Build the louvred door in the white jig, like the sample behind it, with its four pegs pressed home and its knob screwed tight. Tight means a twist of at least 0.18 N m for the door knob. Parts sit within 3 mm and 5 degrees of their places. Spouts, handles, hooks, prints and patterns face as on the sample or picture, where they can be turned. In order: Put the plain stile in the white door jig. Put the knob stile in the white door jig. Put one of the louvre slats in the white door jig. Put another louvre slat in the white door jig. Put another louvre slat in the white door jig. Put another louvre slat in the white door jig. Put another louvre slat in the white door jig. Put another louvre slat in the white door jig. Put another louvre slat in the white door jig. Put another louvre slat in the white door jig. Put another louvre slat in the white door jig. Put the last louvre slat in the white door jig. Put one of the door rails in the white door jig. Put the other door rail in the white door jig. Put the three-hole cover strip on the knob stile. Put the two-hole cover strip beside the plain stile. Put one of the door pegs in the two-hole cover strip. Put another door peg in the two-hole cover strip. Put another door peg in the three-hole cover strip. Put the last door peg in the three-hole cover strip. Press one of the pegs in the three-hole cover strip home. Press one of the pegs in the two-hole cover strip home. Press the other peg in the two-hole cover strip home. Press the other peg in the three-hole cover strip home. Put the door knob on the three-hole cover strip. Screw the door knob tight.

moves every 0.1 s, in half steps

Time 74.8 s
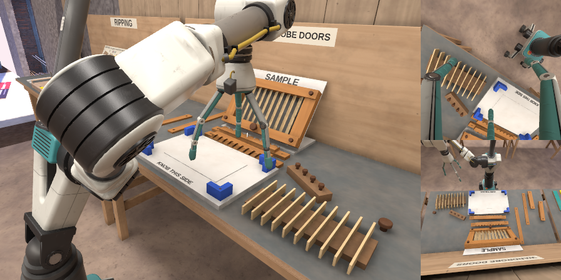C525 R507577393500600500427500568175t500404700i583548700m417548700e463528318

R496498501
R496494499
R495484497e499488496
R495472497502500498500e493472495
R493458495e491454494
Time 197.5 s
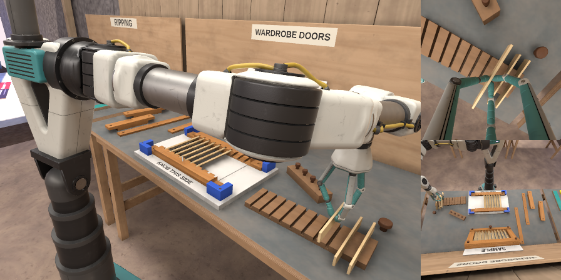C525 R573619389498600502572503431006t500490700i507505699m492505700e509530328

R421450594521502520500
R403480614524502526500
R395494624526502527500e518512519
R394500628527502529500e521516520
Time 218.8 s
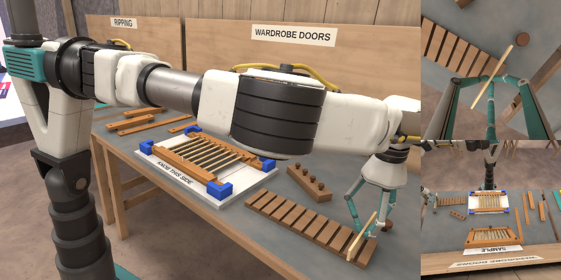C525 R586621377499600501573501431006t500490701i507505700m493504699e511531330

R431432580516502517500e500502500
R410466607521502524500e505510505
R399488621526502527500e510514510
R393498626528502529500e510514510
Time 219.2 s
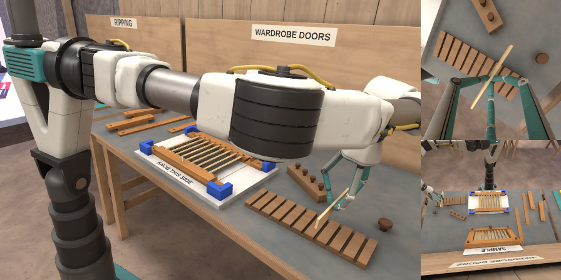C525 R574615392489599511571515431006t500490701i507505700m493504699e511531329

R390502627528502529500
R390504627528502529500
R390504629528504529500
R390504629528504529500
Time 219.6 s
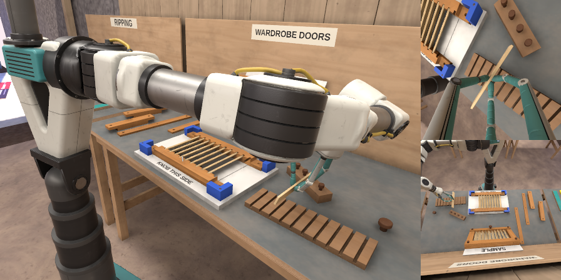C525 R553616416472592528565539435006t500490701i507505700m493504699e512532331

R390504627530504528500
R390506627530502528500
R390506627530502528500
R392508627530502528500e527514533
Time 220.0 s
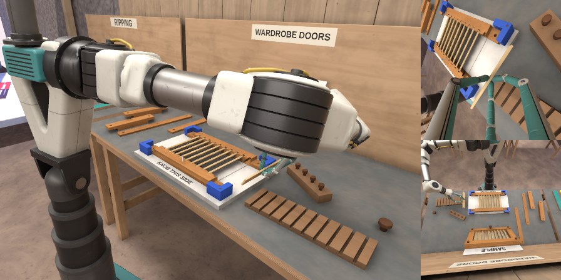C525 R534617438459581542557559442006t500490701i507505700m493504699e516533335

R393508624530504526500e529516539
R408516607525504523500e527518539
R432528577518504517500
R458532545510502510500
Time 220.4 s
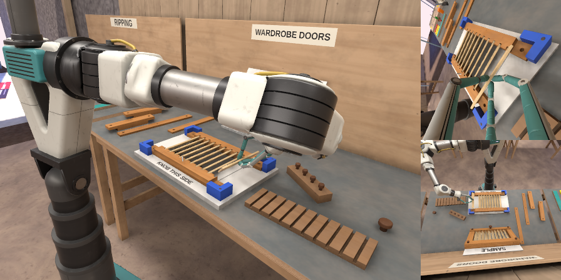C525 R520619455450569552547572450006t500490701i507505700m493504699e520536341

hold
R489510506
R494500501502500500500
hold
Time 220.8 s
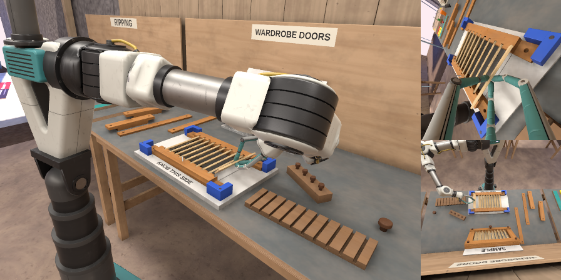C525 R518622457449568553546574451006t500490701i507505700m493504699e521536343

hold
R500502498509500496500
R499506496515500495500
R499508496515500495500
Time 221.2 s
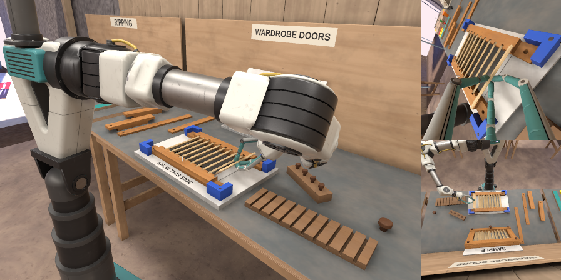C525 R518622457450566557548575455006t500490701i507505700m493504699e521536342

R497508496511500496500
R496506499
R493504497
R495502497498502500500
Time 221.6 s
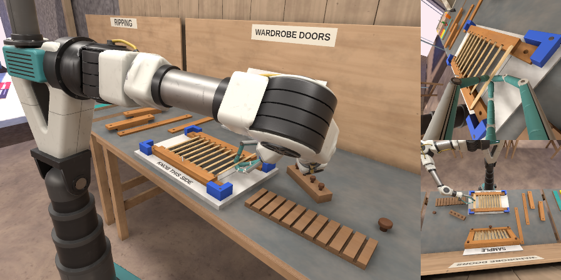C525 R518624457451564559549576457006t500490701i507505700m493504699e520536341

R496502499
R496502501496500503500
R496502501496500503500
R496502503
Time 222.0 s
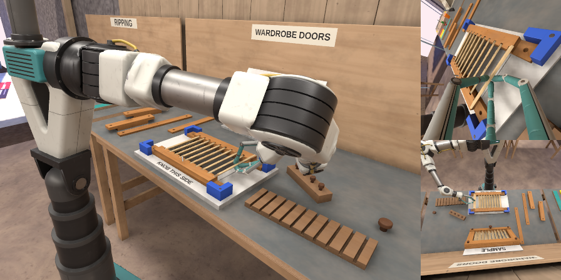C525 R518624457451565558547576456006t500490701i507505700m493504699e520536341

R496502503498500502500
R495504505
R493506508
R490510510498498500500
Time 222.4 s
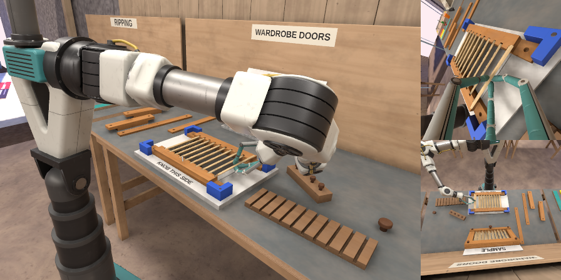C525 R517626458450564558547576455006t500489701i507505700m493504699e521537342

R486512513
R484516513
R482518514
R484516513
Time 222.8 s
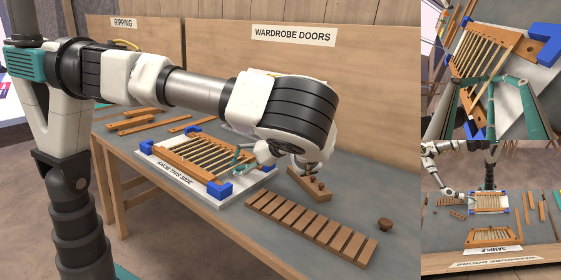C525 R515629460449565557547576455006t500489701i507505700m493504699e523537345

R486512511
R489508508
hold
hold
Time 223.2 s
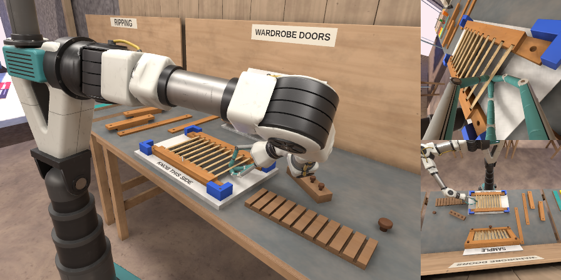C525 R514630461449565557547576455006t500489701i507505700m493504699e524538347

R496498501
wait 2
Rt500501499i501500500m500500501
R498496498t500501500i500500501m500500501
R501492496t500499500i501500500m499500500
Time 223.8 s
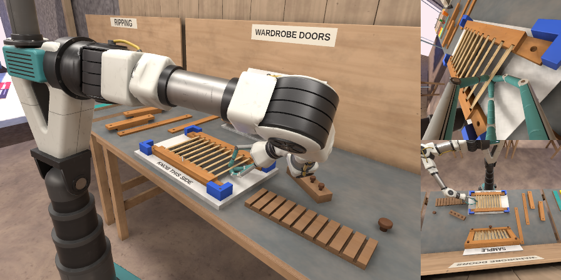C525 R514630461449565557547576455007t500489701i507506700m493505700e524538347

R506484491t500498500i502500500m498500499
R513466483495500495500i503501499m497501499
R516450478485500487500t500498500m497501500
R509440484468500474500t500494499i506503500m494503500
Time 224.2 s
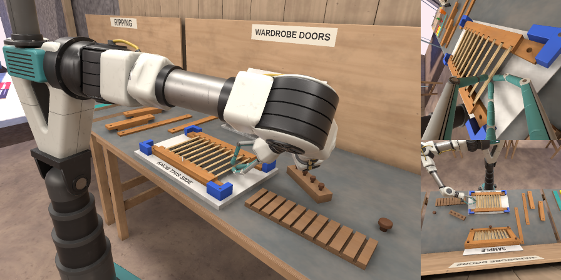C525 R517626458452569554550572452013t500486701i510507699m490506699e522537344

R499440494453502461500t500496499
R493442506441502451500m497502500
R494446509437504444500i501500500
R496448511437504444500
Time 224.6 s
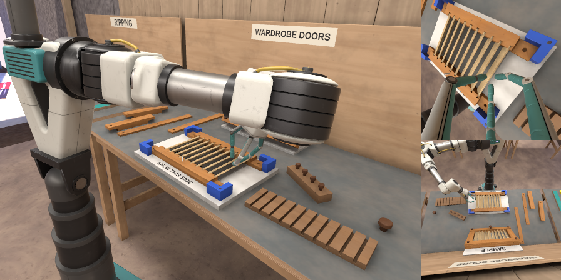C525 R516618457473592529564540435021t500482700i515509700m486508699e524535348

R496452511440504447500e557484617
R496460511450504455500e548480615
R498468509460502465500e536480597
R496480503475502479500e520488559
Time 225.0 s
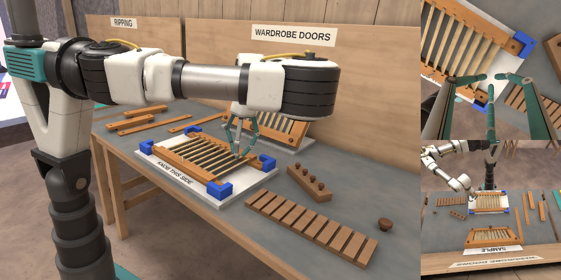C525 R518613457495600505569507428021t500482700i515509700m486509699e532533365

R496488501487500488500e509500533
Re504500507
hold
hold
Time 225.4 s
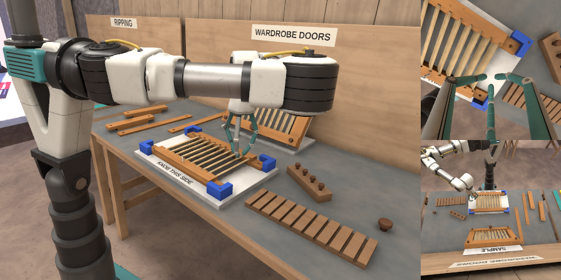C525 R518612457500600500569500427021t500482700i515509700m486509699e533532370

hold
hold
B501502500
B504509500
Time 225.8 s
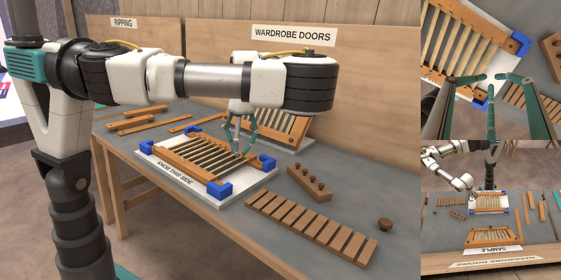C525 R518612457500600500569500427021t500482700i515509700m486509699e533532370

B508519500
B513530500
B517540500
B520548500
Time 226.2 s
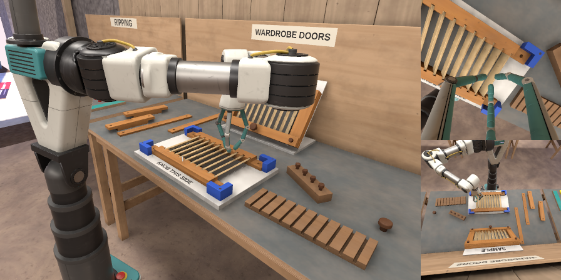C525 R510612469500600500569500428021t500482700i515509700m486509699e527532382

B523553500
B525557500
B527560499
B527562500
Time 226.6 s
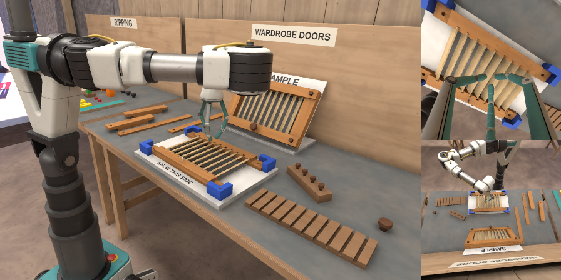C525 R496612489500600500569500428021t500482700i515509700m486509699e512532403

B527562500
B526561500
B525557500
B523552500
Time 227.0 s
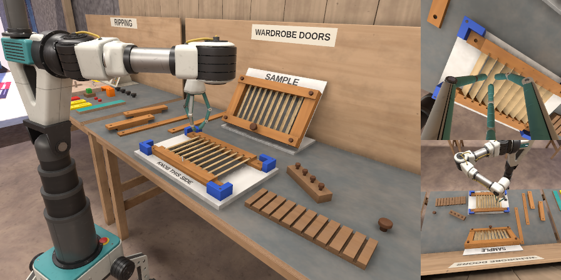C525 R478612515500600500569500427021t500482700i515509700m486509699e495532425

B520545500
B516537500
B512527500
B507517500
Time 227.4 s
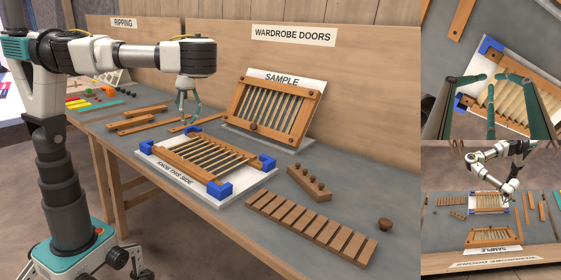C525 R469612527500600500569500427021t500482700i515509700m486509699e485532439

B503508500
hold
hold
hold
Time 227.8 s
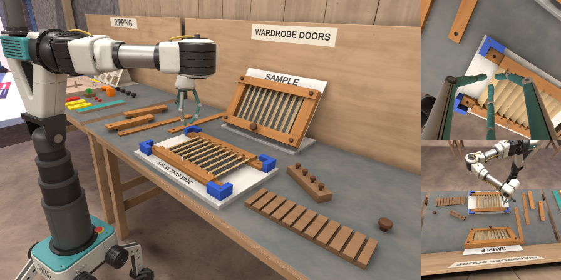C525 R469612528500600500569500427021t500482700i515509700m486509699e484532441

hold
hold
hold
hold
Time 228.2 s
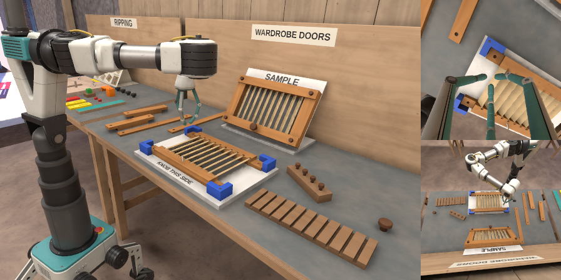C525 R469612529500600500569500427021t500482700i515509700m486509699e484532442

hold
hold
R482498512t500498500i502501500m498501500
R463500526t500493500i507504500m493504500
R433500549500502500500t500487500i512507500m488507500
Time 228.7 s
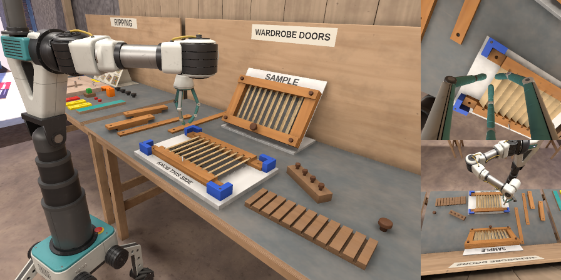C525 R467612530500600500569500427027t500480700i517510700m483510699e485532444

R408502566t500484500i514508500m485508500
R386504581500504500500t500483500i515509500m485509500
R374504590t500484500i514508500m486508500e511492641
R367504595500504500500e505492650
